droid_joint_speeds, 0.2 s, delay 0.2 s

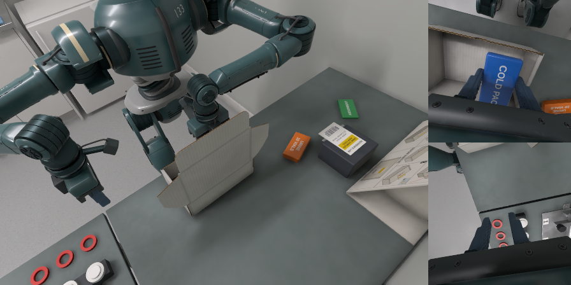R joints 73 82 -63 123 -86 100 -48, 345 -355 210, 0 0 -100, 100 -1 0, 33. L joints 85 11 -95 109 -97 86 -83, 334 -31 116, 0 0 -100, 2 100 0, 58. Torso joints 378. Base. Camera 758 -264 701, -56 31 -77, 60 79 -11

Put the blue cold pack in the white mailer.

[0.00, -0.01, 0.00, 0.00, 0.00, 0.01, 0.00, 0.70, -0.12, 0.02, -0.12, -0.09, -0.16, -0.11, -0.09, 0.51, -0.001, 0.000, 0.000, 0.00]
